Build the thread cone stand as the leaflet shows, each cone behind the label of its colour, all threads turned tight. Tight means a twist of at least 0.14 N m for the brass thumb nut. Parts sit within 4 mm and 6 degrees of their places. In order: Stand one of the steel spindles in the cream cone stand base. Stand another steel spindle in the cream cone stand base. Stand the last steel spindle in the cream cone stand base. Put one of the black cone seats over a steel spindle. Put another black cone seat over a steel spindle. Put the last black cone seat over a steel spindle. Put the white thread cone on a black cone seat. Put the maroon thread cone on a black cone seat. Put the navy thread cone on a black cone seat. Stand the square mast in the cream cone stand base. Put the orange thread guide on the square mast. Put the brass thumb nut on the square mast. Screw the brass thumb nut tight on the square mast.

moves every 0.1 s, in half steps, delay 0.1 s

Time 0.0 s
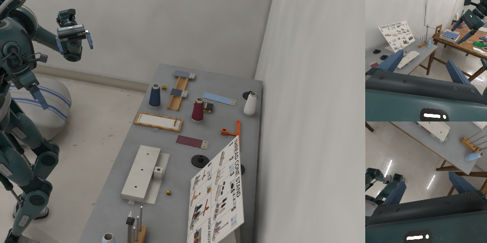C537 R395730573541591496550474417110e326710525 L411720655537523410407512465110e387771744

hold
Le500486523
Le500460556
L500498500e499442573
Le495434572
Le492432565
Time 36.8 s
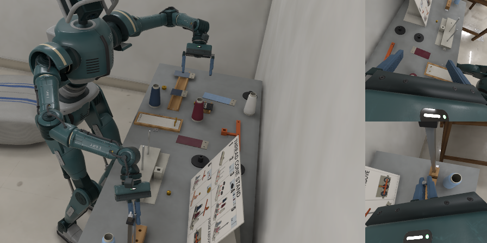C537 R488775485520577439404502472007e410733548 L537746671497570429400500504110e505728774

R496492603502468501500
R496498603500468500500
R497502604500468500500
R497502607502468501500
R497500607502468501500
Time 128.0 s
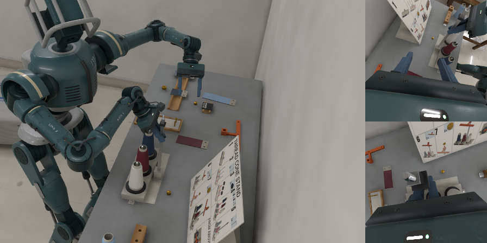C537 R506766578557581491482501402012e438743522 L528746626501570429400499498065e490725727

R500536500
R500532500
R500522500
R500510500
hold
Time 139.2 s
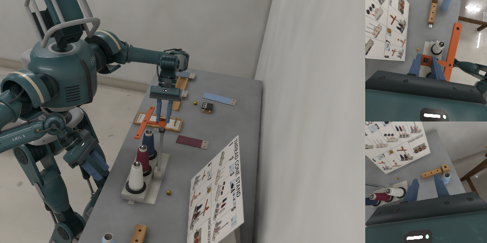C537 R460745506569569480471501404040e352728497 L503746578496584447402508519025e517733674

L500488500
hold
L500496500
hold
hold
hold
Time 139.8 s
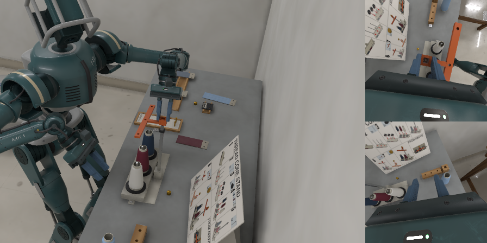C537 R460745506569569480471501404040e352728497 L504744578496585448402507519025e517731673

hold
L496502502494500495500
L493502505489500491500
L496504505492500494500
L499506502
L502508497
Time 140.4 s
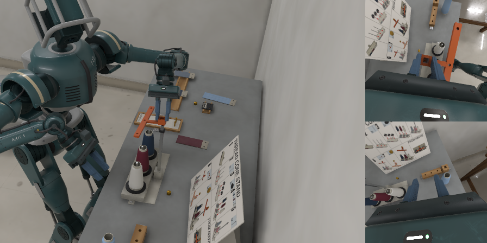C537 R460744506569569480471501404040e352728497 L503745579500582443403513518025e516733676

L502506497
L502506497505500504500
L501506498508500506500
L498504499508500506500
L500504500
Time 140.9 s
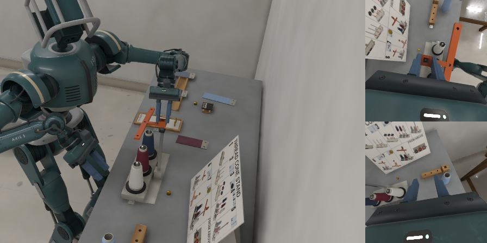C537 R460745506569569480471501404040e352728497 L503746578498584446402510519025e517733675

L500502500502500501500
hold
hold
hold
hold
L500502500511500506500
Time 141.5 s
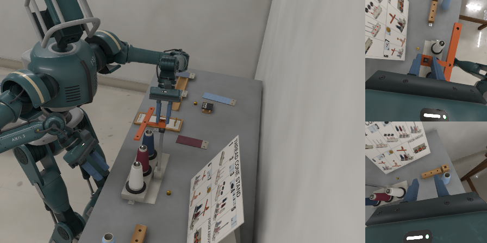C537 R460745506569569480471501404040e352728497 L503747578497585447402508519025e517733674

L500506497519500512500
L500514497514500511500
L500520500
L500518503
L502512501
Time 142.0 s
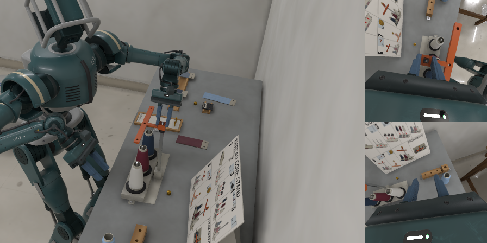C537 R460745506569569480471501404040e352728497 L503750578491589456402500519025e517732670

L501506498
hold
L500502500
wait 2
L500502500500500500522
hold
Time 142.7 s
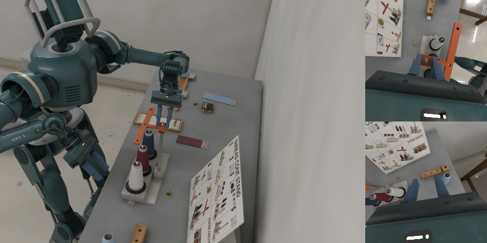C537 R460745506569569480471501404040e352728497 L503751578491589455402500519025e517733670

hold
hold
hold
hold
L501488506
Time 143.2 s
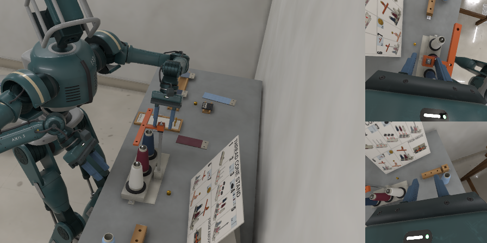C537 R460745506569569480471501404040e352728497 L503752578491589455402500519047e517733670

L502466517
L507444531501492498500
L510432543503478500500
L516452561504460501500
L525494585509442502500
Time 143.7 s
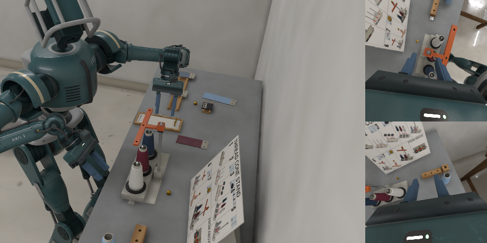C537 R460745506569569480471501404040e352728497 L505739585497590456400500508047e517728674

L530526602510432503500
L528540603510430503500
L527542602509432502500
L526542604509432505500e466500585
L524542605508432506500e460498583
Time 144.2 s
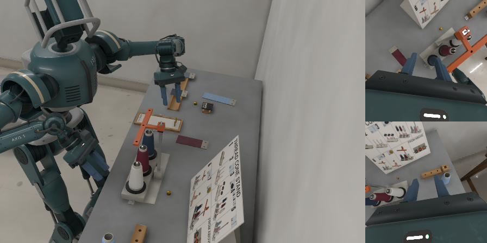C537 R460745506569569480471501404040e352728497 L512747613520593468415500448047e512727696

L522544606508432506500e456496580
L520544604507434508500
L517542605504432508500
L513542607504432508500
L509544606504434508500
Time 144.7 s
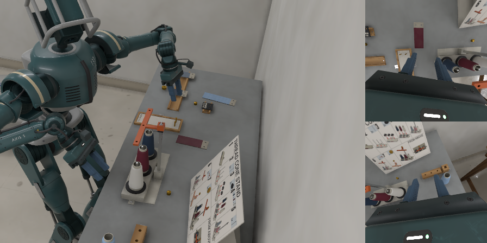C537 R460745506569569480471501404040e352728497 L517759641528595489463499407047e499726718

L507544605503434510500
L504542605501432508500
L500542604501432508500
L497542604498432509500
L494542605498432509500
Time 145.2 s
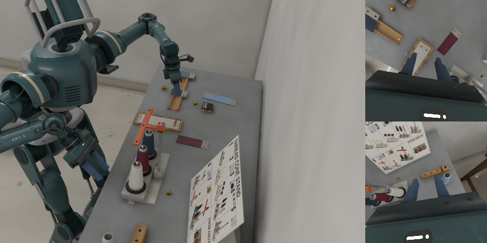C537 R460745506569569480471501404040e352728497 L518770670521598506526500403047e479720734

L490542604497434508500e425474528
L487542601495434506500
L485542600495432506500
L482542600495432506500
L480542601495434503500
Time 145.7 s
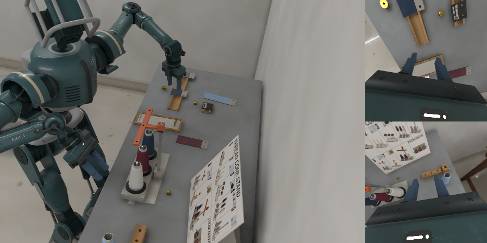C537 R460745506569569480471501404040e352728497 L514782698509599511579500438047e458712742

L476542598495434503500e443488508
L475542597492434504500e451492505
L478542597492434501500e462490500
L478544597493434502500e472496501
L479548595493434499500e476504502
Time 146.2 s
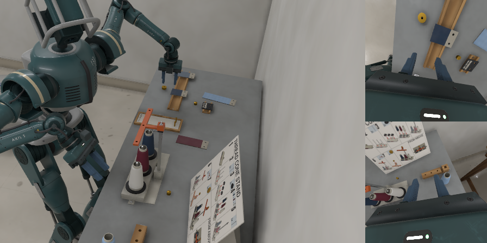C537 R460745506569569480471501404040e352728497 L508794724500600507600501496047e444708743

L480552591491434498500e480510502
L484552576494442498500e490512503
L490550555496452499500e500514503
L494538531498470499500e506512502
L497518513498486499500
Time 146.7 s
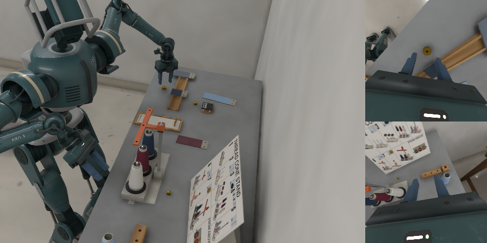C537 R460745506569569480471501404040e352728497 L503807744498600500588501548047e441711744

hold
L500500500
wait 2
L500516500502496501497
L500534497502494501500
L501538498500496500500
